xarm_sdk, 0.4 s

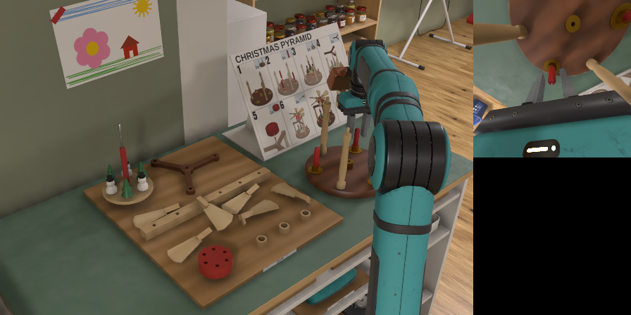R 387 -667 77, 0 0 -100, 69 72 0, 30. Camera -6 620 848, 43 -72 -55, -86 -52 0
arm.set_servo_cartesian([387.2, -667.0, 76.8, 180.0, -0.3, 136.1])
arm.set_gripper_position(234)

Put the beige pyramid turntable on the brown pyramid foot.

arm.set_servo_cartesian([386.8, -667.6, 87.3, 180.0, -0.2, 136.1])
